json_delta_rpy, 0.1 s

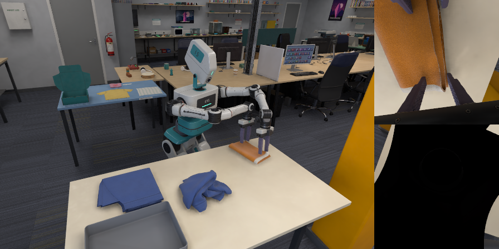R 430 119 795, 10 -9 -99, -15 -99 8, 56. L 596 91 795, 16 -12 -98, 14 98 -10, 56. Base. Camera 1130 -1149 1635, -64 62 -46, 69 72 1

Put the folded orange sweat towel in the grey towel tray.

{"right": {"position": {"x": 0.2, "y": -0.1, "z": -2.0}}, "left": {"position": {"x": -0.8, "y": -0.5, "z": -2.7}, "rotation": {"roll": 0.0, "pitch": 0.1, "yaw": 0.0}}}
